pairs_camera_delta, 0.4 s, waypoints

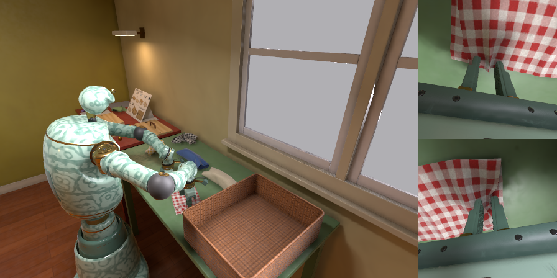R -101 336 1149, 0 91 42, 33 39 -86, 15. L -226 267 1308, 1 90 44, 25 42 -87, 25. Base. Camera 819, 0 -90 -43

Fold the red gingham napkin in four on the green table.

R: position x=+1 y=+0 z=-3 rotation rx=+0.6 ry=+1.0 rz=+0.6 grip=+21 | L: position x=-5 y=-12 z=+15 rotation rx=-0.2 ry=-0.1 rz=+0.2 grip=+26 | base forward=+0 left=+0 turn_left=+0.0
